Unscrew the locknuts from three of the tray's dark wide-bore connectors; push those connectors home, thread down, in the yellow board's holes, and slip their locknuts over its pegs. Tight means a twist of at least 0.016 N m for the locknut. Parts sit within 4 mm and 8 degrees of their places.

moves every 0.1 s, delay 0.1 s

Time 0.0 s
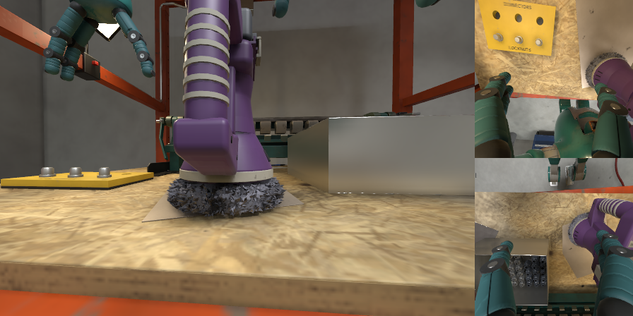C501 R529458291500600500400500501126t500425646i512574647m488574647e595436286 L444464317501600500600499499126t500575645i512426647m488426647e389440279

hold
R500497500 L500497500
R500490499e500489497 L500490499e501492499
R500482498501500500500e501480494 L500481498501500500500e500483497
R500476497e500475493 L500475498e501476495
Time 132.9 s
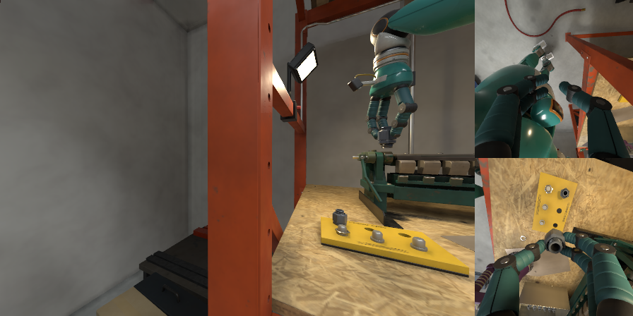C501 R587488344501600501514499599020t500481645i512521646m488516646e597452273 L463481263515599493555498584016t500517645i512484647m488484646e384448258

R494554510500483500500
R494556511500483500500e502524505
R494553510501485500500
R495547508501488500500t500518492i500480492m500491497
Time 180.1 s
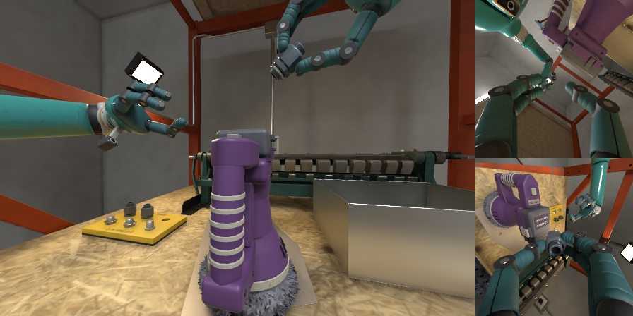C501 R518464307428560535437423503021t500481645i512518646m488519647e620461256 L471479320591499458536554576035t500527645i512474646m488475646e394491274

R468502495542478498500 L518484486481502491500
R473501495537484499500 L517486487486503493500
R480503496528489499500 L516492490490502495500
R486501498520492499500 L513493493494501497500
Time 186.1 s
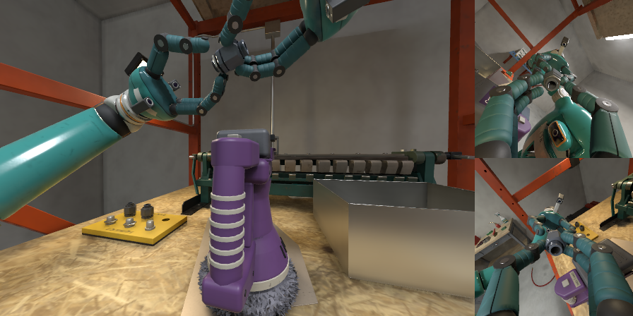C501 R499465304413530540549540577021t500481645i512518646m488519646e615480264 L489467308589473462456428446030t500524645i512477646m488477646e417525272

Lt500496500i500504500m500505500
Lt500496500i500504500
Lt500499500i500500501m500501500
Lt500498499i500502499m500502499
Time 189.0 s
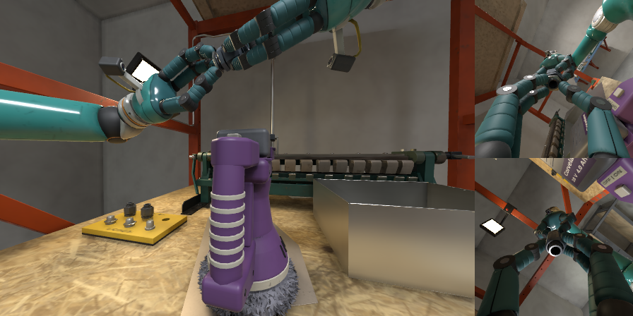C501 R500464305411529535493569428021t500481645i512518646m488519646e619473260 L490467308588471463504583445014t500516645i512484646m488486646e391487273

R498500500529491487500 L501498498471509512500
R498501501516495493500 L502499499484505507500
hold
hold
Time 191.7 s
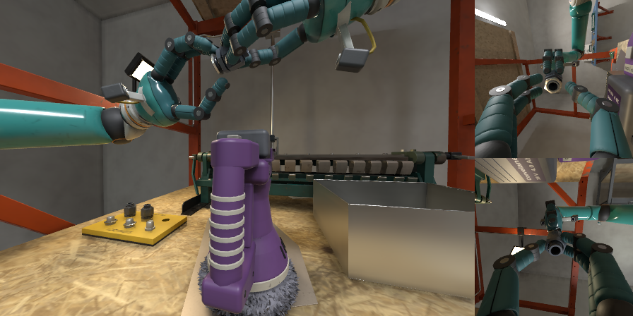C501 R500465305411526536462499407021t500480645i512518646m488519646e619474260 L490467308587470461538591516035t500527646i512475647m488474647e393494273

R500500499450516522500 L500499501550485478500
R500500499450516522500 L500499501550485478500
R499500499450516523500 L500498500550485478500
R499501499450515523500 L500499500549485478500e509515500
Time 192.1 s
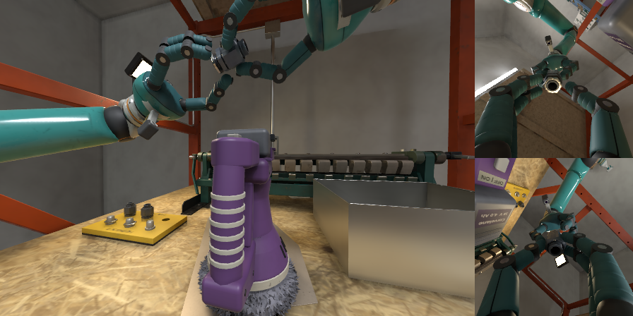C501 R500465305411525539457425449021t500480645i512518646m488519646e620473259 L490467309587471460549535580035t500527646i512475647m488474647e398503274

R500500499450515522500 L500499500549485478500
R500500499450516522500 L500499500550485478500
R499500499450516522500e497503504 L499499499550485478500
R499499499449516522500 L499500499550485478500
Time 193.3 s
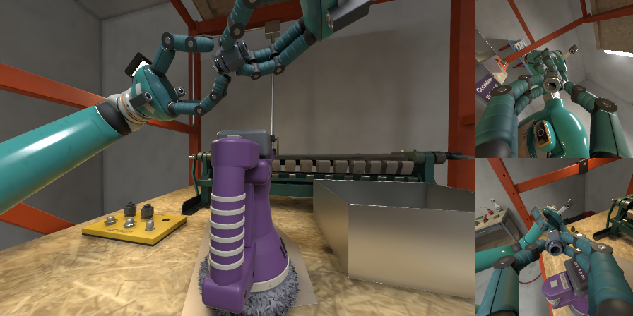C501 R499465304413529540548525584021t500480645i512518646m488519646e616480264 L489467308589474463459419458030t500524646i512477647m488476647e416524272

R500500500496502502500 L500500499i500502500m500505500
R500500500 Lt500498499m500501499
R500500500502499499500 L500500500498501501500t500497498i500504499m500502499
R500500500510496495500 L500500500489503505500t500496498i500505498m500503499
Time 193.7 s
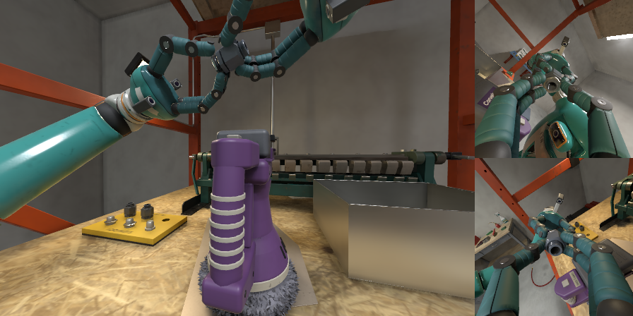C501 R499465304413530540550540577021t500480645i512518646m488519646e615481264 L489467308589474462456428446022t500519646i512479647m488481647e417525272

R500501500522493490500e503495498 L500499501478506510500m500503499
R500501499535489484500 L500499501465510515500t500495498i500505498m500504499
R500501499545486480500 L500500501454514519500t500495499
R500501500549485479500 L500499501450515522500t500494498i500506498
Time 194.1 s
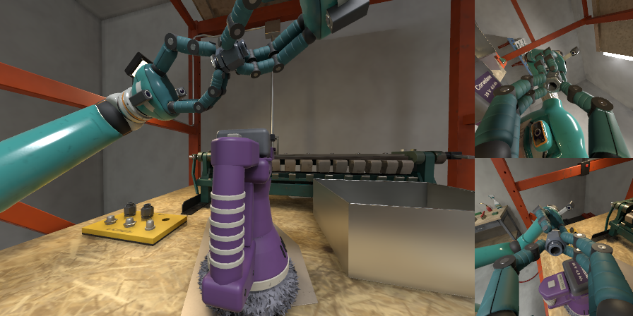C501 R499465304413530540546514588021t500480645i512518646m488519646e616479264 L489466308589474462461414468020t500518645i512480646m488482646e414522273

R501502500550484478500 L500500502450515523500m500504499
R501501500551484477500 L500500501450515522500t500493498i500507498
R501501501550484478500e505492494 L500501501450515522500
R501501501550484478500 L500501501449515522500m500504499
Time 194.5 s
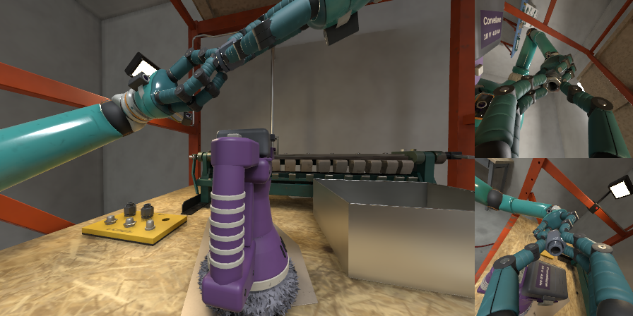C501 R499465304413527541512430571021t500480645i512518646m488519646e618477262 L490466308588474460499415552019t500518645i512481646m488482646e407515274

R501500501551484478500 L500501501449515522500t500492497i500507498
R501500501550485478500 L500501500450515522500
R501499501551484478500 L500501500450515522500
R500499501550484478500 L500501500450515522500
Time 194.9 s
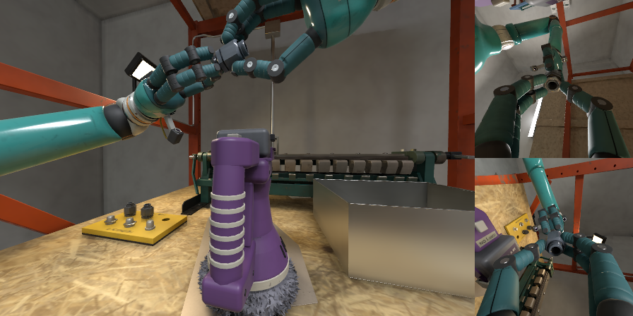C501 R499466304412525540477403511021t500480645i512518646m488519646e619475260 L490466309587472459533471590019t500518645i512481646m488483646e401508274

R500499502550485478500 L500501500450515522500
R501499502551485477500 L500501499450515522500
R501499501550485477500 L500502499450516522500e489478499
R500499501550484478500 L499501498450516522500
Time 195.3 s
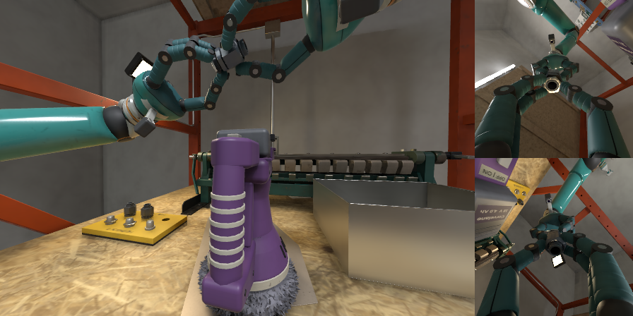C501 R500465305411525538455445430021t500480645i512518646m488519646e620473260 L490467309587471460549559564019t500518645i512481646m488483646e396500273

R500499501550484478500e499498500 L499500498451515522500
R500499501551484478500 L499500499450515522500
R500498500551485478500 L499499498450515522500
R500501500550485477500 L499501499449515522500
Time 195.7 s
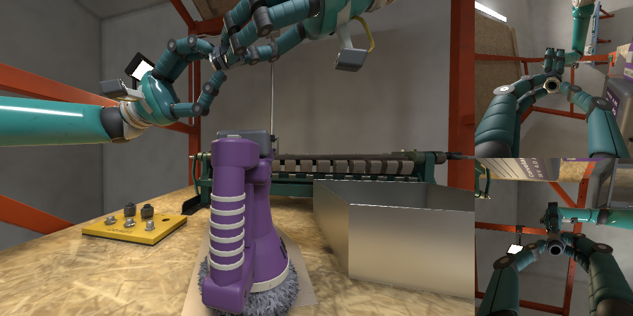C501 R499465305410527536471525408021t500480645i512518646m488519646e619473260 L490467308587470462528595491019t500518645i512481646m488483646e392490273

R500499500549485478500 L499499499452515521500
R500499500540487483500e500497501 L499499499461512517500
R500500500528491487500 L499499499472509512500
R500500499515496493500 L500499499485505506500
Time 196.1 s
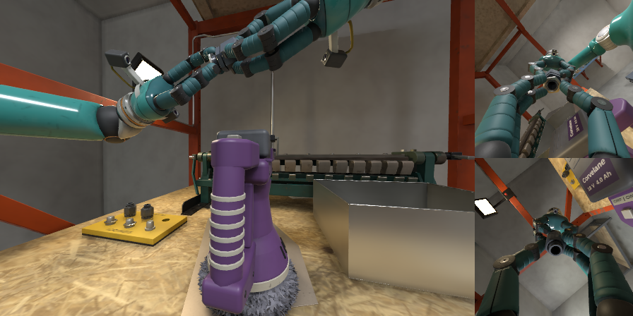C501 R499464305411529536505584445021t500480645i512518646m488519646e618473261 L490467308588471463492568427019t500518645i512481646m488483646e390482272

R500499499505499498500 L500498499496501502500t500494498m500503499
L500500500t500495499i500506499m500502500
hold
Lt500496499i500504499
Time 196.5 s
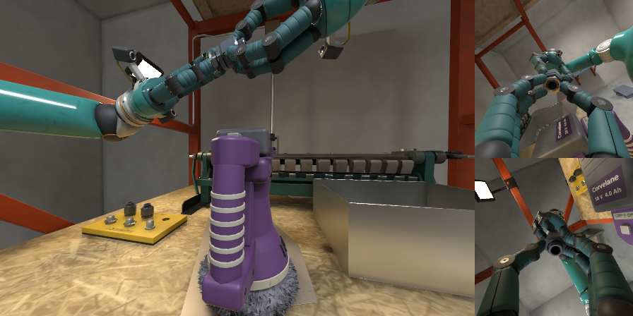C501 R499464305412529536512590458021t500480645i512518646m488519646e618472261 L490467308588471463485557419019t500518645i512481646m488483646e390481272

Lt500498499i500501499m500501499
Lt500500499i500499500m500499500
Lt500502500i500498500m500498500
Lt500503500i500496500m500496500
Lt500504500i500495500m500495500
Lt500506500m500494500
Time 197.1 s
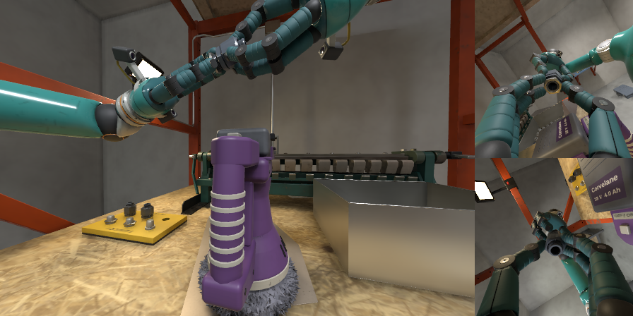C501 R499464305412530536512590457021t500480645i512518646m488519646e618472261 L490467308588471463485558420025t500521646i512478646m488480646e390481272

Lm500495500
Lm500497500
hold
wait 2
R500500500499500501500 L500500500502500499500
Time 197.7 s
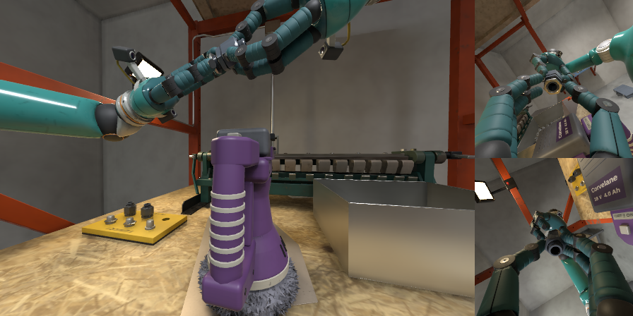C501 R499464305412530536512590457021t500480645i512518646m488519646e618472261 L490467308588471463485558420035t500527646i512475647m488475646e390481272

R500500500490503505500 L500500500510497495500
R500500500478507509500 L500501500522493491500
R500500500465511515500 L501501501535490485500
R500501501455514520500 L501500501545487480500
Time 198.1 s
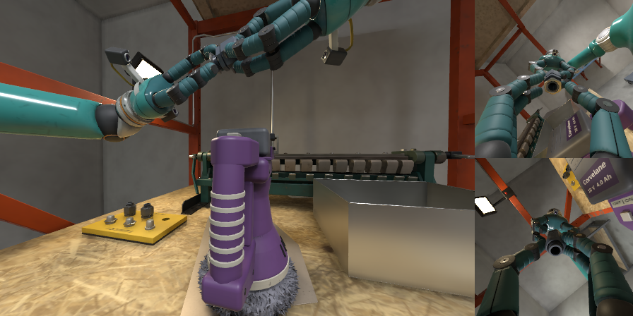C501 R499464305411529536500577437021t500480645i512518646m488519646e618472261 L490467308588471463498576435035t500527646i512475647m488475646e390483272

R501502501451515522500e502500497 L501501502549485479500
R501501500449516523500 L500500502551484478500
R500501499450516522500 L500499501550485478500
R500502500450515522500 L501500501549485478500e507517501
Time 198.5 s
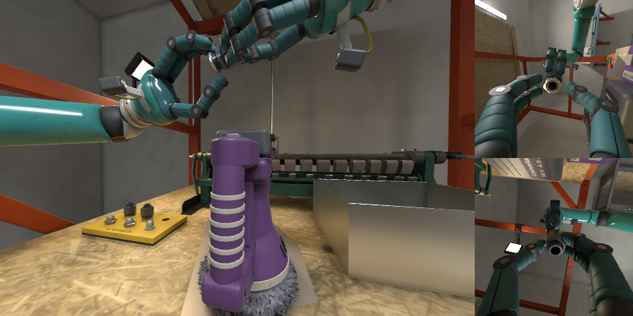C501 R499465305411526536465509407021t500480645i512518646m488519646e619473260 L490467308587470461535593507035t500527646i512475647m488475646e392492273

R500501500450516522500 L501500501550485478500
R501501499450516522500 L500499501550485478500
R500501499449516522500e501499499 L500499501551485478500
R500500499450515522500 L500499500550485478500
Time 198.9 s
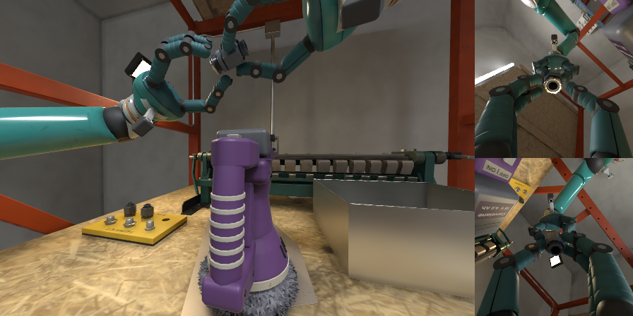C501 R500465305411525538456433441021t500480645i512518646m488519646e620474259 L490467309587471460549545574035t500527646i512475647m488475646e396500273

R499500498450516523500 L500499500550485478500
R499501499449516522500 L500499500550485478500
R499499499449516522500 L500499500551485478500
R499499499450516522500 L500499499550485478500
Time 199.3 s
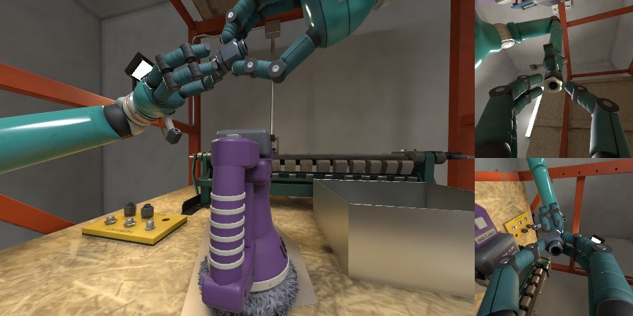C501 R499466304412525540475403507021t500480645i512518646m488519646e619475260 L490466309587473459534474590035t500527646i512475647m488475646e401508274

R500499499450516523500e498503503 L500499499550485478500
R500499499450516523500 L500499499550485478500
R499499499450516523500 L500500499550485478500
R499498500450515522500 L499499498550485478500
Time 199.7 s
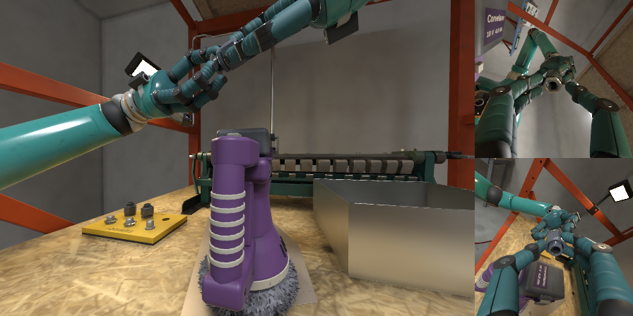C501 R499465304413527542520443579021t500480645i512518646m488519646e618476262 L490466309588474461491408539035t500527646i512475647m488475646e407516274

R500499501449515522500e496503503 L499500498550485478500
R500499501451515522500 L500500499548486478500t500496500i500504500m500504500
R500499500460513518500 L501500499540489482500t500495500i500505500
R500501501471510512500 L501502500529491488500t500495500m500504500
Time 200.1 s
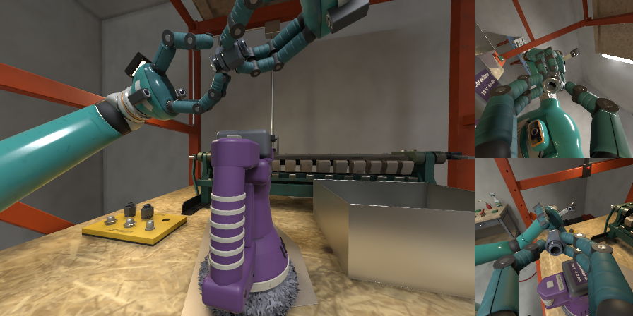C501 R499465304413530540546519586021t500480645i512518646m488519646e616479263 L489466308589474462460416464032t500525646i512476647m488476646e415523273

R500499500485505507500 L500500500515495494500t500495500i500505500m500504500
L499500500505499498500t500495500i500501500m500504500
Li500499500m500504500
R500500500502500499500 L500499500498501500500t500499500i500501500m500499500
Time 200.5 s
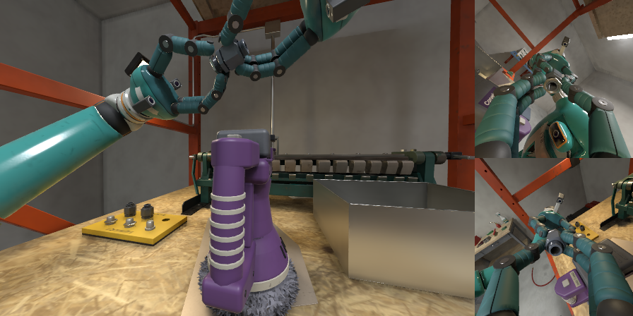C501 R499465304413530540549540577021t500480645i512518646m488519646e616480264 L489467308589474462456428446022t500519646i512480647m488480646e418525272

R500500500511497495500 L500500500489503504500t500497498i500505498m500502499
R500501500522493490500 L500500500478507510500t500496498i500506499m500503499
R500501499535489484500 L500499501465511516500t500497499i500504499m500502500
R500501500545486480500 L500499501454513520500
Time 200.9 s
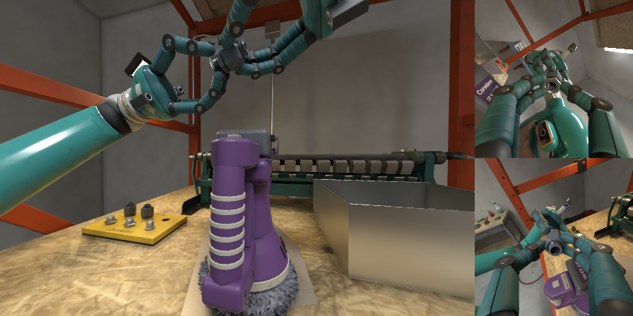C501 R499465304414530541546515587021t500480645i512518646m488519646e616479264 L489466308589474461461414468020t500518645i512480647m488481646e416524273

R500501500549484478500e505493495 L500500501450514522500t500496499i500505499m500502500
R501501500550484478500 L500500501450515522500m500503499
R501501500551484478500 L500500501450515522500t500495498i500506498
R501502501550485478500 L500501501450515522500t500494498i500506498m500504499
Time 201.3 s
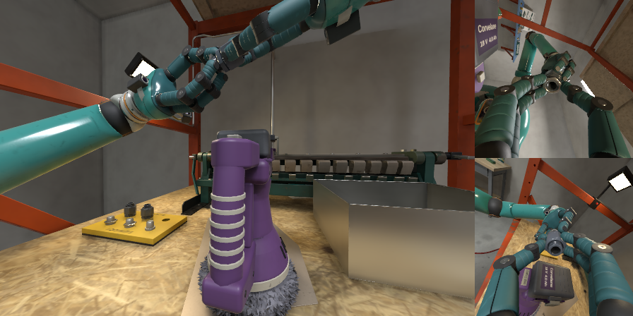C501 R499465304413527541517438576021t500480645i512518646m488519646e618477262 L489466309588474460494411545020t500518645i512480647m488482646e408517273

R501501501549485478500 L500501501450515522500t500493498i500507498m500504499
R501500501550484477500 L500501501449515522500t500493497i500506498m500503499
R501500501550484478500 L500501501450515522500t500492497i500507498m500504499
R501499501551484478500e502494497 L500501500450515522500
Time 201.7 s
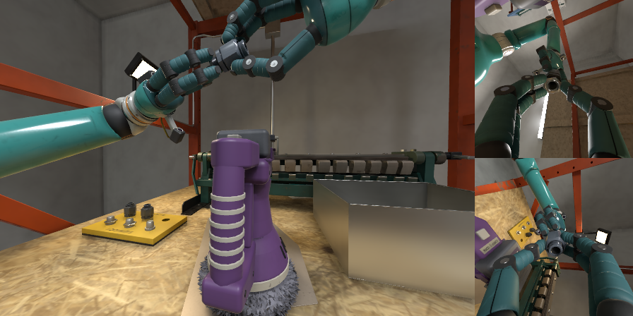C501 R499466304412526540477403512021t500480645i512518646m488519646e619475260 L490467309587473460532470590019t500518645i512481646m488483646e402510274

R501499502551484478500 L500501500449515522500e486479500
R500499501551484478500 L499501500450515522500
R500499501551484477500 L499501499450515522500
R501499501550485478500 L500502499450515522500
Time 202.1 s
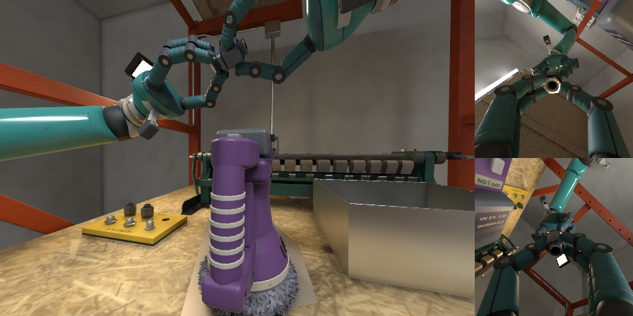C501 R499465305411525538457429444021t500480645i512518646m488519646e620473259 L490467309587471460549542576019t500518645i512481646m488483646e397501274

R501499501551485478500e500497500 L499501499450516522500
R500499501551485478500 L499500499450515522500
R500499501550484478500 L499500498450515522500
R500498500550484477500 L499499498450515522500
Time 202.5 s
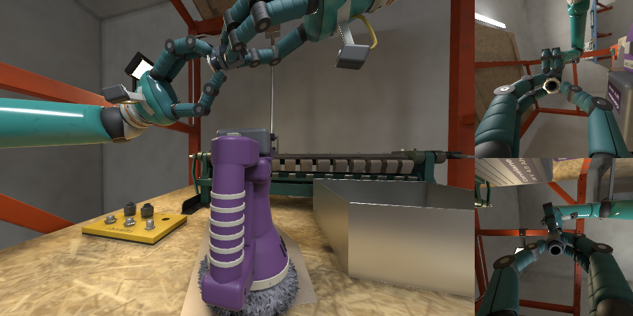C501 R499464305411526536467515407021t500480645i512518646m488519646e620472260 L490467309587470462532595500019t500518645i512481646m488483646e393493273

R500499500550485478500 L499500499450515521500
R499499500548485479500e498497501 L499499499452515521500
R499500500540488482500 L499499499461512517500
R500500499529491487500 L500499499472509512500
